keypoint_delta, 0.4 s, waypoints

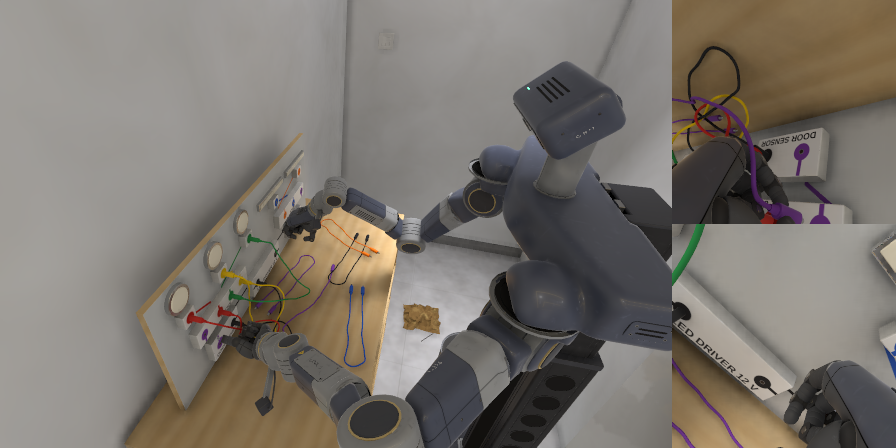R -96 734 904, 4 99 13, -97 0 25, 11, tips 17 29 107, 18 65 108, 6 43 74, -10 41 66, -21 40 59. L -238 713 513, -94 3 33, -21 -83 -52, 1, tips 17 -35 106, 18 -56 109, 7 -45 63, -10 -43 56, -22 -41 51. Base. Camera 878, 1 59 80, 100 -2 0

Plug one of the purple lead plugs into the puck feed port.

R500500500504500499496500501t501500500i500500500m500501499r500500500l500500499 L476500507501504502500496497t503479488i505520486m500500499r499499499l500500500 B500500500
